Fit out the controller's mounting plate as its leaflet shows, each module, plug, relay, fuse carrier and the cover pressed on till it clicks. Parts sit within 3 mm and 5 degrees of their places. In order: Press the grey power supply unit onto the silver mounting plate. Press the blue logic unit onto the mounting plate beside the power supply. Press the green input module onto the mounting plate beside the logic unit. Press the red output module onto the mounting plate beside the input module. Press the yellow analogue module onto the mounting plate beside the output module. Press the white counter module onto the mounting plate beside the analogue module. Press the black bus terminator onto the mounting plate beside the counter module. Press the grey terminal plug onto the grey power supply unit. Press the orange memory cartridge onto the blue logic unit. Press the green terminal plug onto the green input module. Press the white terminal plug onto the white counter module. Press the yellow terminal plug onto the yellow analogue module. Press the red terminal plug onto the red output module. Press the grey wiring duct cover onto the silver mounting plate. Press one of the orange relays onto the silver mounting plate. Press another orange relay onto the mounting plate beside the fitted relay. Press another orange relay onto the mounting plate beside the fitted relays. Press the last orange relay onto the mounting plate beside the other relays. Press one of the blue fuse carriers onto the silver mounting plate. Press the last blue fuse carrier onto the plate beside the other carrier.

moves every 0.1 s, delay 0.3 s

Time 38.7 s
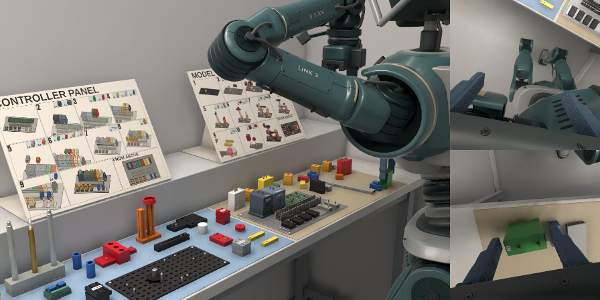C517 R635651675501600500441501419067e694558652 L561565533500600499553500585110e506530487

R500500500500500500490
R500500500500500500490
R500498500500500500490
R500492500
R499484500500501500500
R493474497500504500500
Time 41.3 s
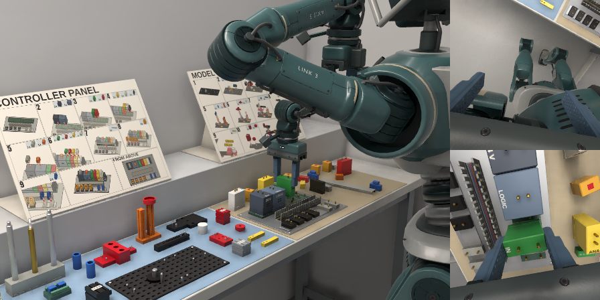C517 R545644634500600501428500569051e608573670 L561565533500600499553501585110e506530487

hold
hold
R499501499
R498502497499500500500
R498503498
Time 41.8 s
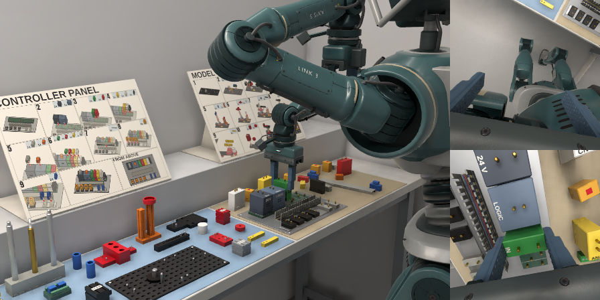C517 R543645634500600501430499571051e607575669 L561565533500600499553500585110e506530487

R499503499
R500504500e497498499
R500506500
R499507500
R500508500
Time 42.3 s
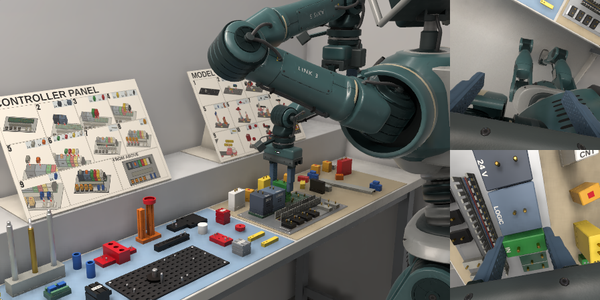C517 R543647633500600500430500571051e606575669 L561565533500600499553500585110e506530487

R500509500
R500511500
hold
hold
R501504500
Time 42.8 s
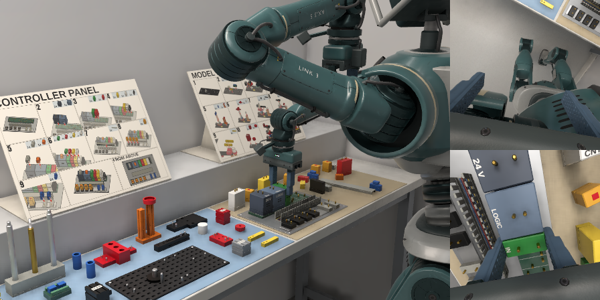C517 R542649633500600500430500571051e605576668 L562565533500600499553500585110e506530487

R501498500
R500496500
hold
R500496500
hold
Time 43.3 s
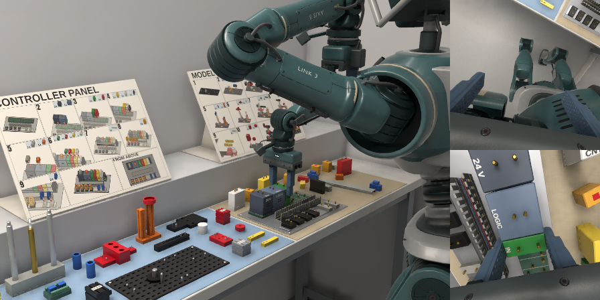C517 R542649633499600500430500571051e606576669 L561565533500600499553500585110e506530487

R500496500500500500510
R500496500500500500509
hold
hold
R501500500
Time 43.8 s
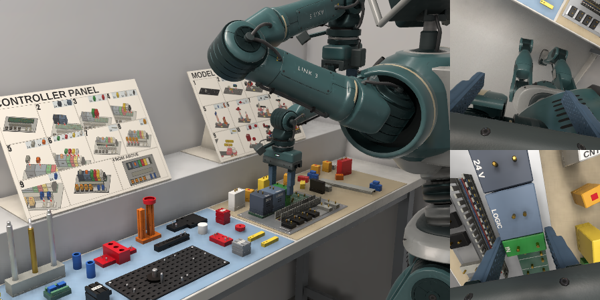C517 R542648633499600500430500571059e606576669 L561565533500600499553500585110e506530487

R501493500
R500485500
R500485500
R500489501
R503495504500498500500
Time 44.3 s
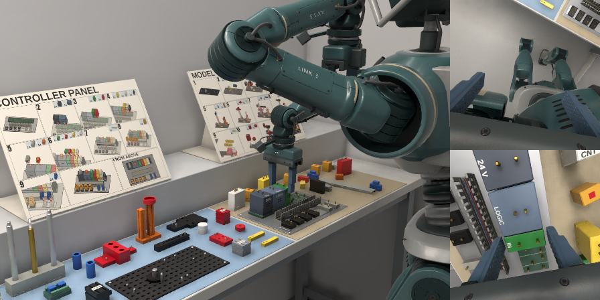C517 R543645633499600500430500571060e606574669 L561565533500600499553500585110e506530487

R508498509500495500508
R519500521500488500500
R529500534500482500500
R537500543500477500500
R540500547500474500500
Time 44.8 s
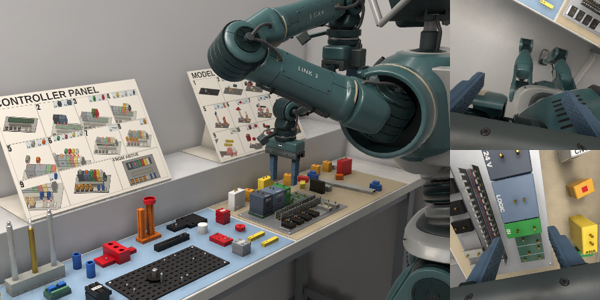C517 R547642638499600500424500565068e612572672 L561565533500600499553500585110e506530487

R541500549500473500500e551490506
R542500549500473499500e549490502
R541500549501474499500e547491499
R541501548501474500500
R541500548500473500500
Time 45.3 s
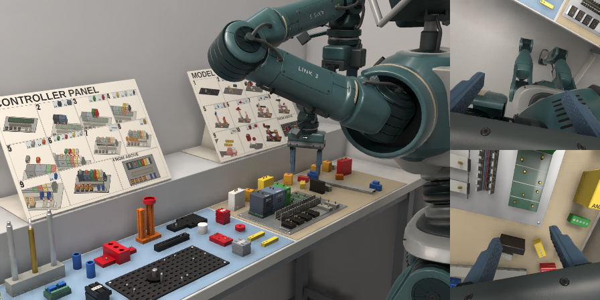C517 R566642661499600500404499527068e634568676 L561565533500600499553500585110e506530487

R542499549500473500500
R542500549500474500500
R541500548501474500500
R538500545501475499500
R533501539500478499500
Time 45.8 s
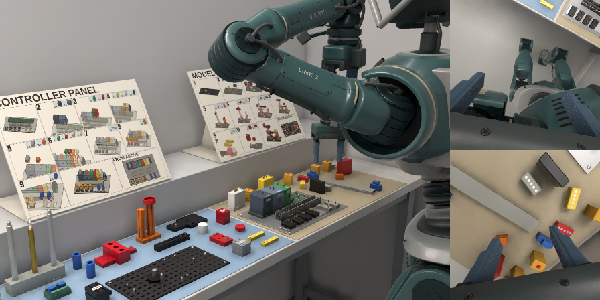C517 R589641687499600500402499478068e658565674 L561565533500600499553500585110e506531487

R522503527500485500500
R512505514501492500500
R505504506
R501502502500499500500
hold
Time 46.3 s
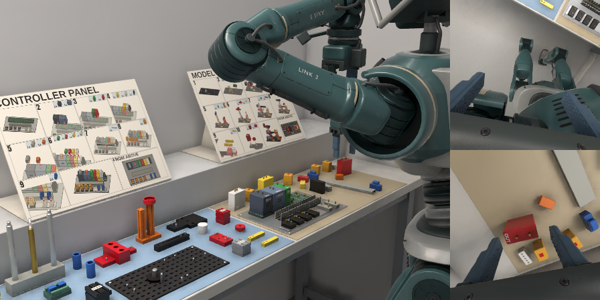C517 R607642707500600500417500444068e667564671 L561565533500600499553500585110e506531487

hold
R500504499
R500509499
R500516500
R500519500
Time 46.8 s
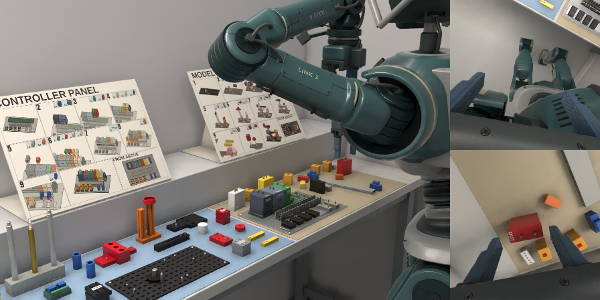C517 R607643708500600500418500443068e667565671 L561565533500600499553500585110e506531487

R500518500e493500503
R500514499
R499508500
R500505500500501500460
R500501500500501500460
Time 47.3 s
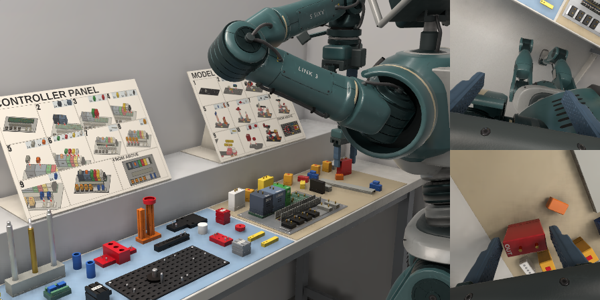C517 R607652708500600500418500443068e665566672 L561565533500600499553500585110e506530487

R500500500500500500460
R500499500500500500460
R500500500500500500490
R500500500500500500490
R500499500500500500490
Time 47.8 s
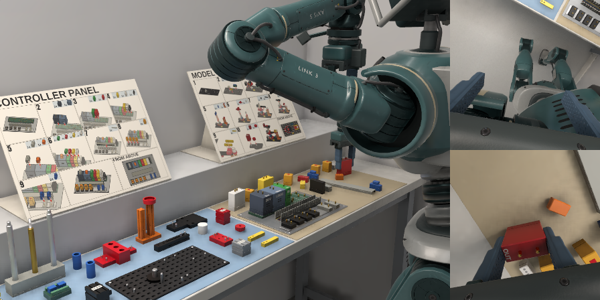C517 R607653708500600500418500443051e664566672 L561565533500600499553500585110e506530487

R500492500
R499482499
R495469493500503500500
R489459486500508500500
R478464474500515500500
R468476462500522499500
R461489455500526499500
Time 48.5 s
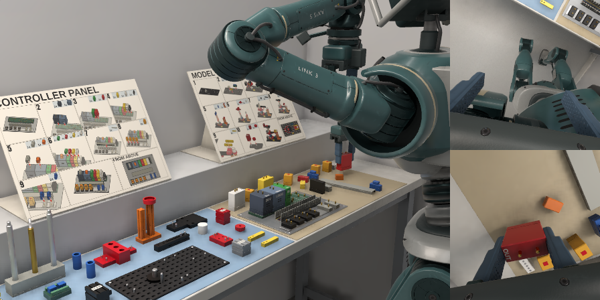C517 R605643706500600500415500447051e667564671 L561565533500600499553501585110e506530487

R460496453500527500500
R461500453499528500500e470500510
R460500452499528501500
R460500453500528501500
R460501452500528500500
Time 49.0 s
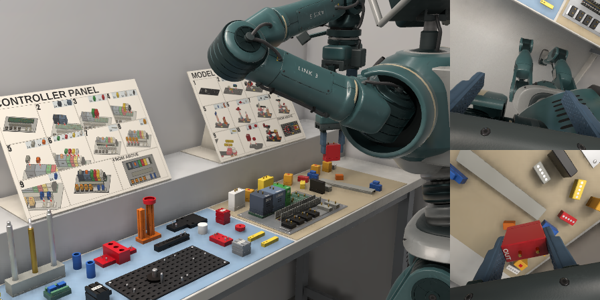C517 R589634686500600501402500482051e660564673 L561565533500600499553501585110e506530487

R459500452499528500500
R460500452499528500500
R461500453500528500500e447503496
R463500456500526500500
R470500465500521501500
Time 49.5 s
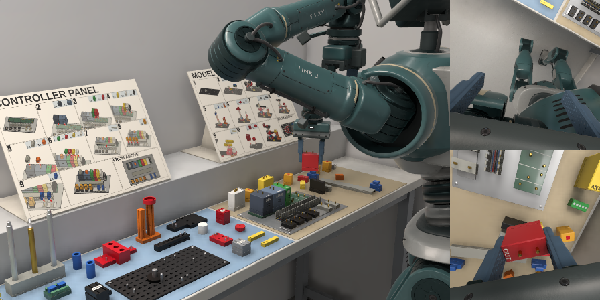C517 R566635660500600500406500534051e638566677 L561565533500600499553501585110e506530487

R480501476500515501500
R489506488500508501500
R496514496
R500523499
R501527500
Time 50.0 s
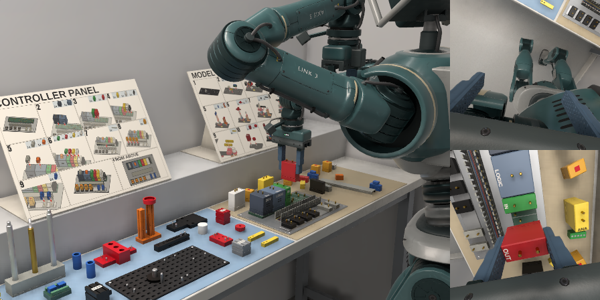C517 R548635638500600500429500570051e613569673 L561565533500600499553501585110e506530487

R500522500
R500513501
R500505500
R500501500
hold
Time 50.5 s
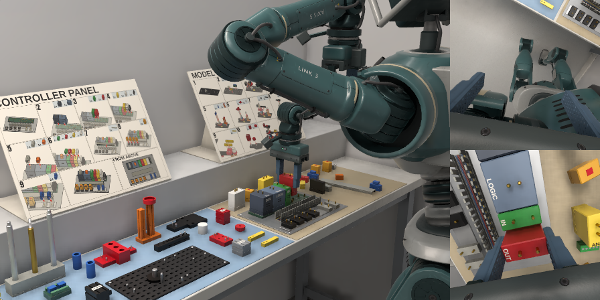C517 R548647638500600500430499571051e612574672 L561565533500600499553500585110e506530487

hold
R499501498499500500500
R497502497
R497503498
R498503499
R500505499
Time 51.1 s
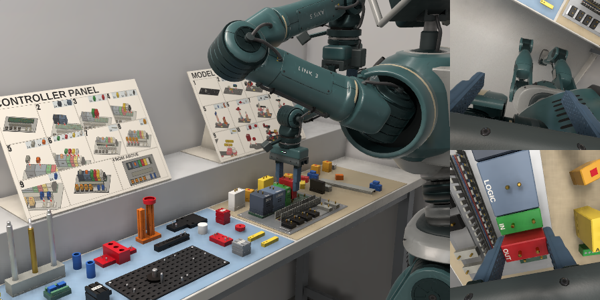C517 R548648638499600500430500571051e612574671 L561565533500600499553500585110e506530487

R500506500
R500507500
R500508500
R500508500
R500511500
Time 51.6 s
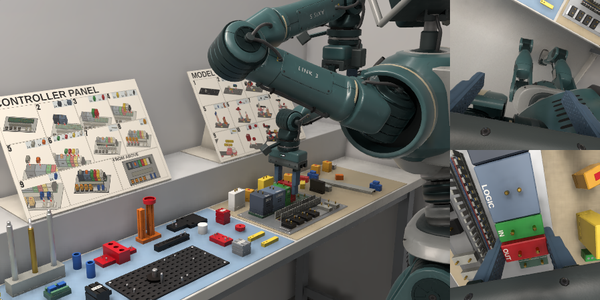C517 R547651637500600500430500571051e611576671 L561565533500600499553500585110e506530487

R500512500
R500510500
R500504500e501498501
R500498500
R500497500
R500496500
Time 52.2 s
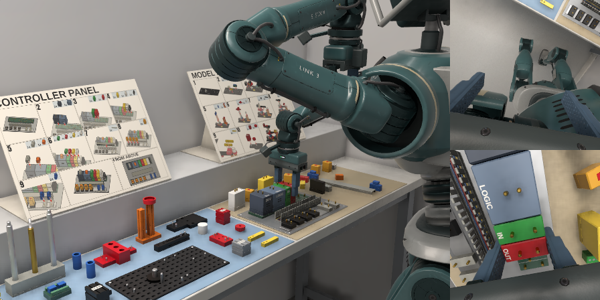C517 R547651637499600500430500571051e611576670 L562565533500600500553500585110e506530487

hold
hold
R500496499499500500510
R500496500499500500509
hold
R501501500
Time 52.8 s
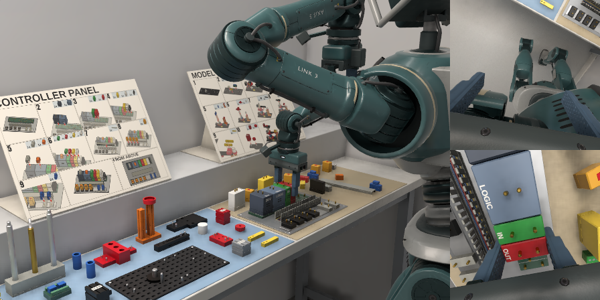C517 R547651637499600500430500571051e611576671 L561565533500600499553500585110e506530487

R500497500
R501489499501500500500
R501480500
R500475500500499500500
R499479501500493499508
